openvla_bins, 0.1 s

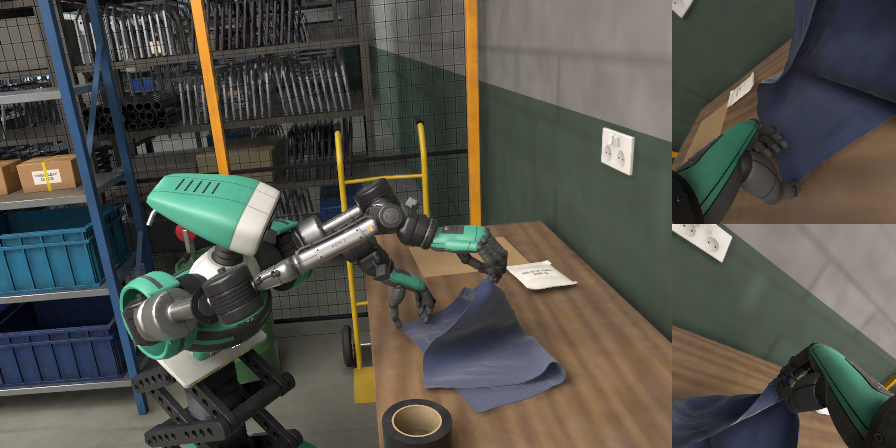R 299 92 1083, 57 79 24, 79 -44 -44, 0, tips 16 47 121, 20 60 126, 4 57 124, -12 52 122, -27 54 109. L 173 218 1283, 10 94 31, -96 17 -20, 49, tips 15 -15 125, 21 -79 125, 4 -79 125, -12 -79 122, -28 -82 109. Camera 642, -10 -95 -31

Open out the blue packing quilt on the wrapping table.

128 128 128 128 128 128 0 128 128 128 128 128 128 128 128 128 128 128 128 128 128 128 128 129 128 128 128 128 131 128 128 128 128 128 128 128 128 128 128 128 128 128 128 128
